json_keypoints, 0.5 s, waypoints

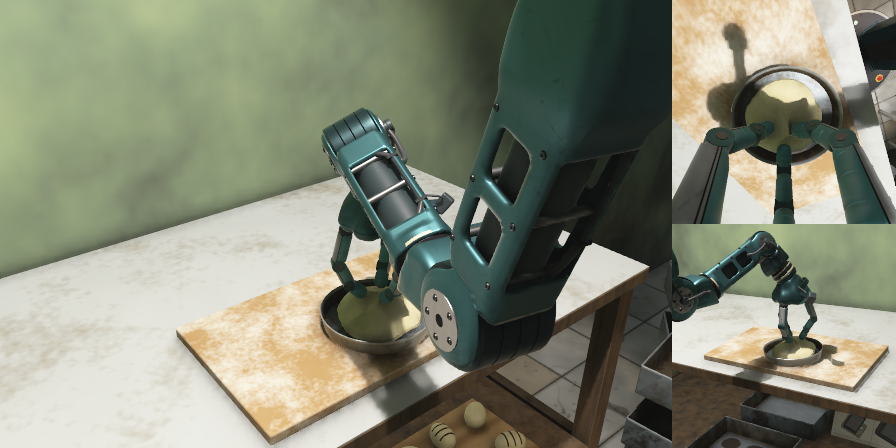R 436 -197 73, 0 0 -100, -39 92 0, 24, tips 0 -22 152, 17 10 152, -17 10 152. Base. Camera -59 361 543, 64 -63 -45, -71 -71 -2
{"arm": {"points": [435.8, -196.5, 193.2, 444.2, -217.2, 73.3, 427.1, -176.2, 73.2], "thumb": [0.0, -22.0, 152.2], "index": [17.1, 9.9, 152.0], "middle": [-17.2, 9.9, 151.7]}, "base": [0.0, 0.0, 0.000]}

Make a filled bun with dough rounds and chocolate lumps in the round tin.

{"arm": {"points": [435.5, -196.1, 208.7, 448.5, -227.7, 88.7, 422.3, -165.0, 88.6], "thumb": [0.0, -34.7, 151.8], "index": [30.2, 17.1, 152.1], "middle": [-29.9, 17.3, 152.3]}, "base": [0.2, 0.0, 0.000]}
